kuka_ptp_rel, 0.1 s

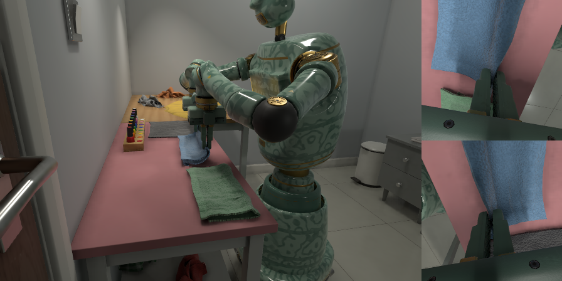R joints 89 16 -77 112 126 -129 50, 422 -18 858, -1 1 -100, 100 -1 -1, 6. L joints 82 45 -68 126 129 -131 35, 427 175 858, 0 0 -100, -100 0 0, 5. Torso joints 206. Base. Camera 582 927 1132, -21 -92 -32, -98 21 2

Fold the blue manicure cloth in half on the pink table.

R: PTP_REL {A1 -0.77, A2 -0.05, A3 -0.67, A4 1.05, A5 -1.11, A6 0.48, A7 0.75}
R: GRIP(6.7)
L: PTP_REL {A1 -1.20, A2 0.43, A3 -0.21, A4 1.29, A5 -1.36, A6 0.58, A7 0.29}
L: GRIP(6.3)
